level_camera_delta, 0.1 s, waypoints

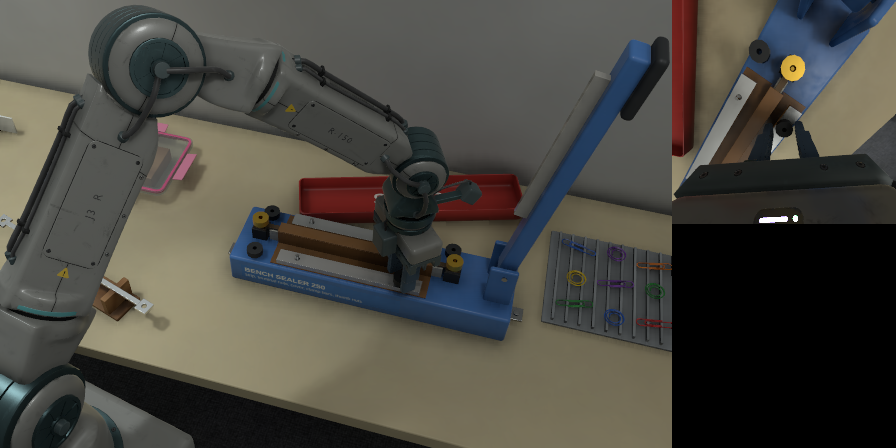R 112 867 672, 1 100 0, 41 -1 -91, 30. Base. Camera 951, 1 75 66, 100 -2 0

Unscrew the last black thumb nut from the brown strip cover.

R500501501500500500500 B500500500
